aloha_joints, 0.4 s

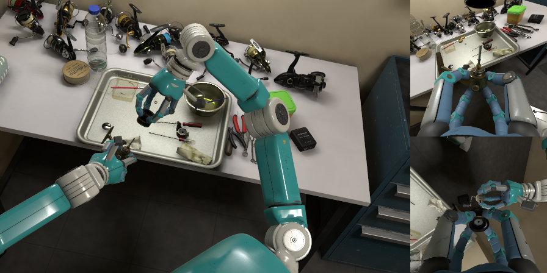R joints 125 53 -48 69 123 -103 -2, 503 -111 283, 0 56 -83, 40 76 52, 21, tips 0 -16 121, 18 0 122, 0 18 122, -19 0 122. L joints 134 61 -82 115 -90 38 -17, 491 -30 173, 43 -72 -54, -57 -69 46, 28, tips 0 23 123, 25 0 123, 0 -19 122, -17 0 121. Torso joints 128. Camera -105 295 1097, 45 -46 -77, -58 -80 13
[2.332, 1.058, -1.434, 2.005, -1.562, 0.663, -0.304, 0.22, 0.000, 0.023, 0.123, 0.025, 0.000, 0.123, 0.000, -0.019, 0.122, -0.017, 0.000, 0.121, 2.184, 0.931, -0.834, 1.199, 2.143, -1.799, -0.037, 0.16, 0.000, -0.016, 0.121, 0.018, 0.000, 0.122, 0.000, 0.018, 0.122, -0.019, 0.000, 0.122, 0.128]

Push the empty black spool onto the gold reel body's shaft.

[2.333, 1.059, -1.434, 2.005, -1.562, 0.663, -0.304, 0.10, 0.001, 0.003, 0.112, -0.003, 0.001, 0.107, 0.007, -0.003, 0.114, -0.009, 0.001, 0.118, 2.104, 0.994, -0.832, 1.430, 2.131, -1.609, 0.050, 0.05, 0.000, 0.006, 0.107, -0.015, 0.000, 0.097, 0.000, -0.015, 0.097, 0.016, 0.000, 0.096, 0.128]
